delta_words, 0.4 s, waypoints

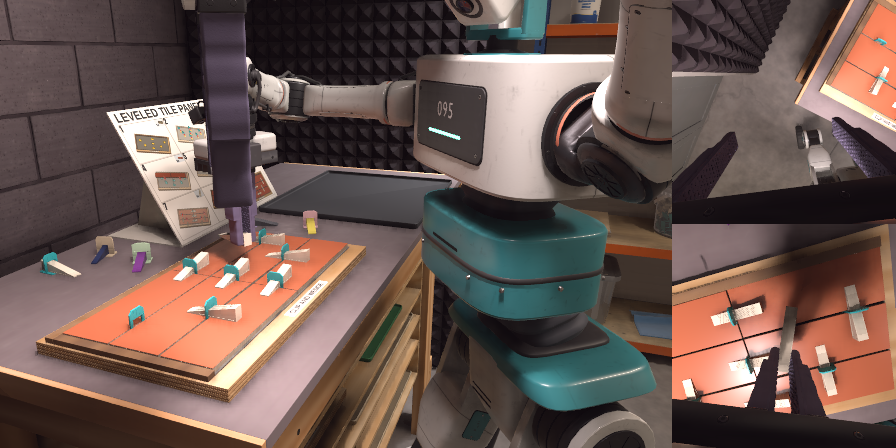R -158 292 848, 1 100 1, 70 -1 71, 14. L -85 85 409, 0 100 0, -25 0 97, 128. Base. Camera 1277, 0 31 95, 100 1 0

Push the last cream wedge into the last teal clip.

R left 29 near 161 tipnear 1 ccw 16 close 14 L up 1 tipaway 0 B500500500
